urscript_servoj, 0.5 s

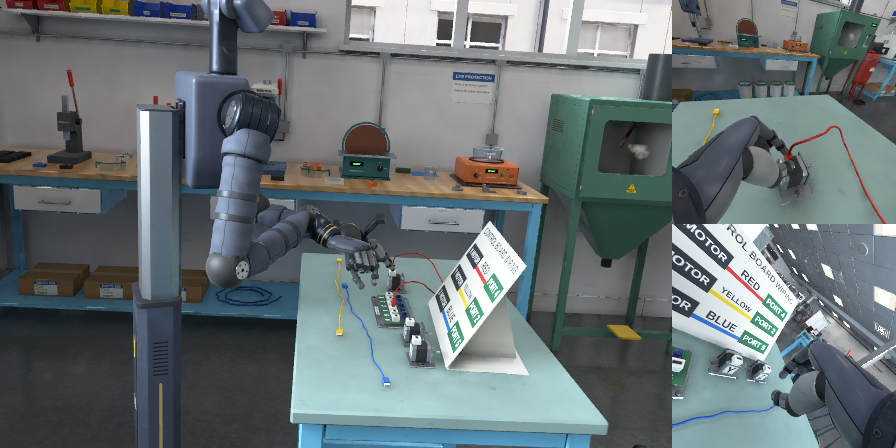R joints -15 15 -32 125 -61 -98 67, 362 -268 153, 17 -44 -88, 61 -65 44, 9, tips 15 29 125, 16 64 126, 6 44 74, -10 40 66, -21 39 60. L joints 21 1 -49 73 -43 -76 139, 595 58 76, 67 -17 -72, -33 -94 -9, 0, tips 15 -38 123, 16 -62 126, 7 -45 62, -10 -43 56, -22 -41 51. Torso joints 889. Base. Camera -301 -1654 679, 37 90 -24, 93 -37 6
servoj([-0.2576, 0.2551, -0.5539, 2.1738, -1.0617, -1.7029, 1.1768]) # right
rq_move(230) # right
set_thumb([0.015, 0.029, 0.125]) # right
set_index([0.016, 0.064, 0.126]) # right
set_middle([0.006, 0.044, 0.074]) # right
set_ring([-0.010, 0.040, 0.066]) # right
set_little([-0.021, 0.039, 0.060]) # right
servoj([0.3628, 0.0135, -0.8490, 1.2689, -0.7423, -1.3238, 2.4314]) # left
rq_move(254) # left
set_thumb([0.015, -0.038, 0.123]) # left
set_index([0.016, -0.062, 0.126]) # left
set_middle([0.007, -0.045, 0.062]) # left
set_ring([-0.010, -0.043, 0.056]) # left
set_little([-0.022, -0.041, 0.051]) # left
set_torso([0.889])
set_base([0.000, 0.000, 0.0000])

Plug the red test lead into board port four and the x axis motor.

servoj([-0.2589, 0.2551, -0.5553, 2.1754, -1.0639, -1.7037, 1.1773]) # right
set_middle([0.006, 0.043, 0.074]) # right
set_ring([-0.010, 0.041, 0.065]) # right
set_little([-0.022, 0.040, 0.060]) # right
servoj([0.3604, 0.0178, -0.8451, 1.2845, -0.7375, -1.3284, 2.4207]) # left
rq_move(255) # left
set_thumb([0.016, -0.072, 0.104]) # left
set_index([0.024, -0.019, 0.100]) # left
set_base([0.000, 0.000, 0.0001])
